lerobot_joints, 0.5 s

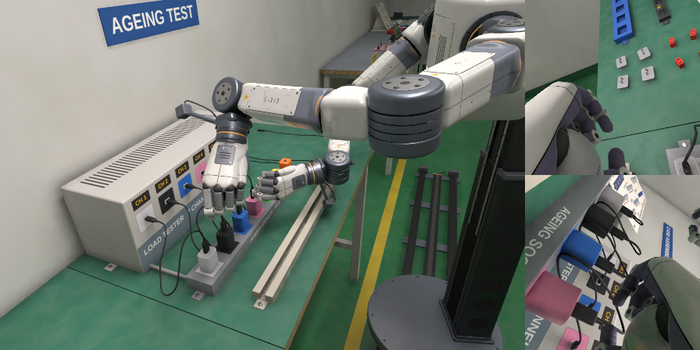R joints 48 -2 -94 76 -42 -63 16, 586 159 124, 95 -29 -11, 29 96 4, 11, tips 17 28 107, 17 66 108, 6 44 72, -10 40 65, -21 39 59. L joints 83 49 -88 84 52 -103 125, 615 408 215, 12 0 -99, 1 -100 0, 10, tips 18 -29 106, 18 -65 108, 7 -44 74, -10 -40 66, -21 -39 59. Torso joints 757. Base. Camera 423 956 608, 15 -86 -49, -99 -14 -7
{"right_j1.pos": 48.0, "right_j2.pos": -1.7, "right_j3.pos": -93.8, "right_j4.pos": 76.5, "right_j5.pos": -42.2, "right_j6.pos": -63.0, "right_j7.pos": 15.7, "right_grip.pos": 12, "right_thumb_x.pos": 17.4, "right_thumb_y.pos": 28.3, "right_thumb_z.pos": 106.9, "right_index_x.pos": 17.3, "right_index_y.pos": 66.0, "right_index_z.pos": 107.8, "right_middle_x.pos": 6.3, "right_middle_y.pos": 43.7, "right_middle_z.pos": 71.7, "right_ring_x.pos": -9.7, "right_ring_y.pos": 40.2, "right_ring_z.pos": 65.5, "right_little_x.pos": -21.3, "right_little_y.pos": 38.7, "right_little_z.pos": 59.0, "left_j1.pos": 83.2, "left_j2.pos": 49.5, "left_j3.pos": -88.2, "left_j4.pos": 84.5, "left_j5.pos": 51.9, "left_j6.pos": -102.7, "left_j7.pos": 125.0, "left_grip.pos": 10, "left_thumb_x.pos": 17.9, "left_thumb_y.pos": -29.3, "left_thumb_z.pos": 106.4, "left_index_x.pos": 17.7, "left_index_y.pos": -64.6, "left_index_z.pos": 108.0, "left_middle_x.pos": 6.5, "left_middle_y.pos": -43.5, "left_middle_z.pos": 73.7, "left_ring_x.pos": -9.6, "left_ring_y.pos": -40.3, "left_ring_z.pos": 66.0, "left_little_x.pos": -21.3, "left_little_y.pos": -38.9, "left_little_z.pos": 59.3, "t1.pos": 756.6, "forward.pos": 0.0, "left.pos": 0.0, "turn_left.pos": 0.0}

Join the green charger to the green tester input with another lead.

{"right_j1.pos": 46.7, "right_j2.pos": 0.1, "right_j3.pos": -89.0, "right_j4.pos": 90.6, "right_j5.pos": -22.3, "right_j6.pos": -66.0, "right_j7.pos": 4.2, "right_grip.pos": 10, "right_thumb_x.pos": 17.3, "right_thumb_y.pos": 28.4, "right_thumb_z.pos": 107.0, "right_index_x.pos": 17.5, "right_index_y.pos": 64.6, "right_index_z.pos": 107.7, "right_middle_x.pos": 6.3, "right_middle_y.pos": 43.6, "right_middle_z.pos": 74.1, "right_ring_x.pos": -9.7, "right_ring_y.pos": 40.0, "right_ring_z.pos": 66.5, "right_little_x.pos": -20.9, "right_little_y.pos": 38.7, "right_little_z.pos": 59.0, "left_j1.pos": 83.0, "left_j2.pos": 49.5, "left_j3.pos": -88.2, "left_j4.pos": 84.5, "left_j5.pos": 51.9, "left_j6.pos": -102.6, "left_j7.pos": 125.1, "left_grip.pos": 10, "left_thumb_x.pos": 18.0, "left_thumb_y.pos": -28.5, "left_thumb_z.pos": 106.6, "left_index_x.pos": 17.9, "left_index_y.pos": -64.7, "left_index_z.pos": 108.1, "left_middle_x.pos": 6.5, "left_middle_y.pos": -43.8, "left_middle_z.pos": 73.3, "left_ring_x.pos": -9.7, "left_ring_y.pos": -40.4, "left_ring_z.pos": 66.2, "left_little_x.pos": -20.7, "left_little_y.pos": -39.7, "left_little_z.pos": 58.7, "t1.pos": 757.6, "forward.pos": 0.0, "left.pos": 0.0, "turn_left.pos": 0.0}
